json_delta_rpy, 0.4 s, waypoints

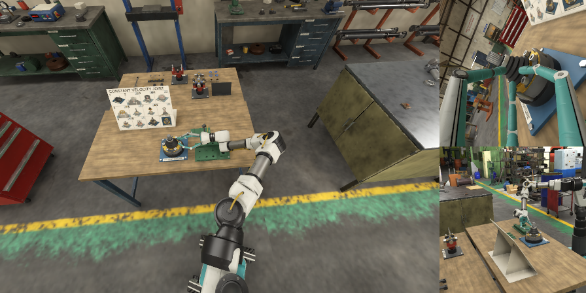R 455 -636 105, 96 26 -12, -11 -4 -99, 27, tips 0 -20 199, 17 10 199, -17 10 199. Base. Head -76 56. Camera 43 -82 990, 14 -54 -83, -97 -24 0

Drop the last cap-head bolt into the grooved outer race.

{"arm": {"position": {"x": -8.3, "y": -2.7, "z": 29.1}, "rotation": {"roll": -0.2, "pitch": 0.7, "yaw": 0.5}, "grip": 0.15, "thumb": {"thumb_x": 0.0, "thumb_y": -0.1, "thumb_z": 0.0}, "index": {"index_x": -0.5, "index_y": -0.7, "index_z": -0.1}, "middle": {"middle_x": 0.1, "middle_y": -0.1, "middle_z": 0.0}}, "base": {"forward": 0.0, "left": 0.1, "turn_left": 0.0}}
